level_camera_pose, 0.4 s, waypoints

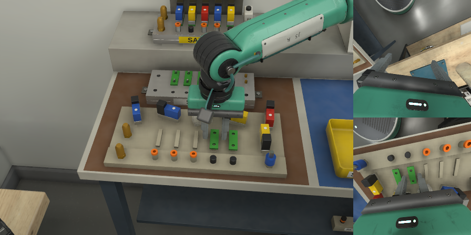R 54 612 542, 0 100 0, -99 0 12, 30. L -243 416 134, 0 100 0, -66 0 -75, 110. Base. Camera 636, -4 72 70, 100 5 0
R514653386500600500401500512030 L439604284500600500434500425110 B500500500

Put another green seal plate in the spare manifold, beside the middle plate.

R513656385500600500401500511030 L439604283500600500434500425110
